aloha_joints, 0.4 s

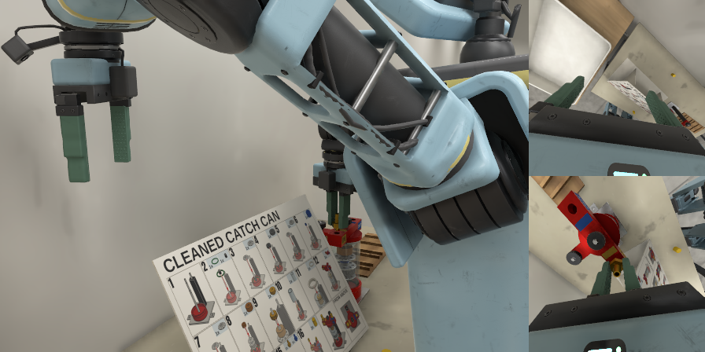R joints 92 47 -83 135 -90 95 -158, 291 -170 199, 0 0 -100, -91 40 0, 21. L joints -20 129 43 98 -55 93 -125, 402 356 411, 0 0 -100, 40 -92 0, 110. Torso joints 517. Base. Camera -50 755 515, 48 -85 -21, -87 -49 -2
[-0.351, 2.252, 0.745, 1.710, -0.966, 1.616, -2.174, 1.00, 1.612, 0.818, -1.441, 2.363, -1.565, 1.661, -2.755, 0.19, 0.517, 0.000, 0.000, 0.000]

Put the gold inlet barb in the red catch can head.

[-0.351, 2.251, 0.745, 1.711, -0.967, 1.616, -2.175, 1.00, 1.606, 0.811, -1.446, 2.358, -1.574, 1.658, -2.752, 0.13, 0.517, 0.000, 0.000, 0.000]
